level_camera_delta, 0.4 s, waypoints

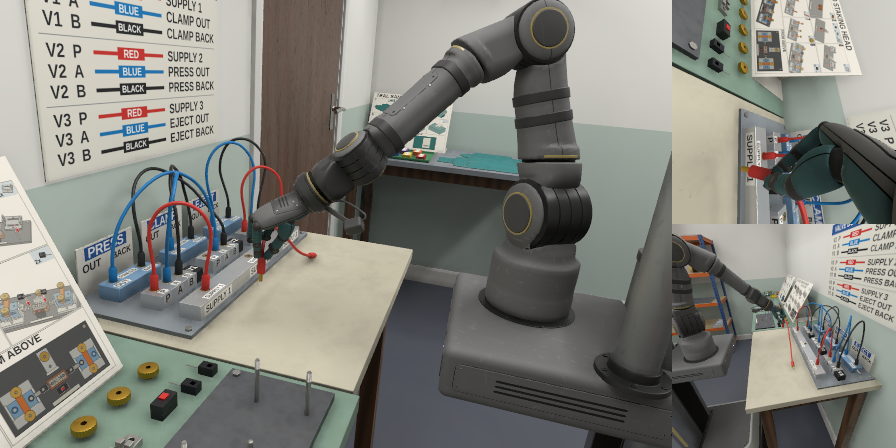R -96 293 724, -25 90 36, -92 -10 -38, 0, tips 15 31 105, 13 46 106, 6 37 55. Base. Camera 402, 2 31 95, 100 -7 0

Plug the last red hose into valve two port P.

R420500600532490504500t498509497i502489496m500500501 B500500500
